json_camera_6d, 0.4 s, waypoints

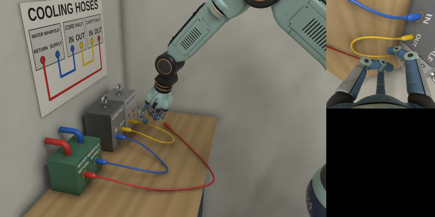R -37 46 1026, -23 75 62, -63 -60 49, 32, tips 0 23 116, 22 12 147, -21 13 147. Base. Camera 565, 0 -91 -41
{"arm": {"position": [-0.037, 0.046, 1.026], "rotation": [-0.741, 0.275, -0.612, -0.629, -0.602, 0.492], "gripper": 0.032, "thumb": [0.000, 0.023, 0.116], "index": [0.022, 0.012, 0.147], "middle": [-0.021, 0.013, 0.147]}, "base": [0.000, 0.000, 0.000]}

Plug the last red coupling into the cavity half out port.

{"arm": {"position": [0.022, 0.023, 1.135], "rotation": [-0.880, 0.196, -0.432, -0.438, -0.687, 0.580], "gripper": 0.034, "thumb": [0.000, 0.023, 0.116], "index": [0.021, 0.013, 0.147], "middle": [-0.021, 0.013, 0.147]}, "base": [0.000, 0.000, 0.000]}
